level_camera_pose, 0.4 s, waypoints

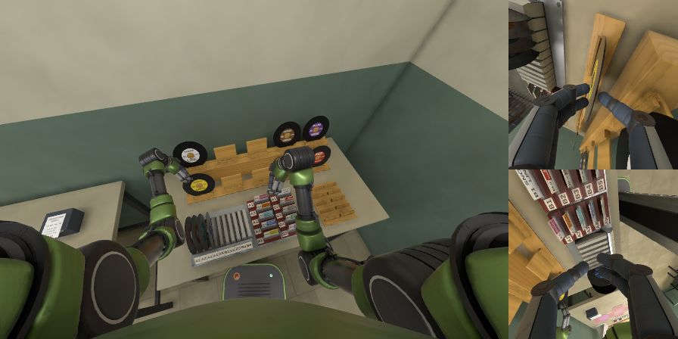R 72 651 337, -27 93 -26, 10 -24 -97, 12, tips 0 -15 145, 12 14 147, -12 14 147. L -358 797 480, 47 87 -11, -37 31 87, 12, tips 0 15 146, 12 -13 146, -12 -14 147. Base. Camera 974, 0 83 56, 100 0 0
R518663334473593474510476403012t500500500i500500500m500500500 L411699370547587489463531587012t500500500i500500500m500500500 B500500500

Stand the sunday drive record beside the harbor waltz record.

R518663334473593474510476403011t500501500 L411699370547587489463531587000t500490500i500506500m500508500
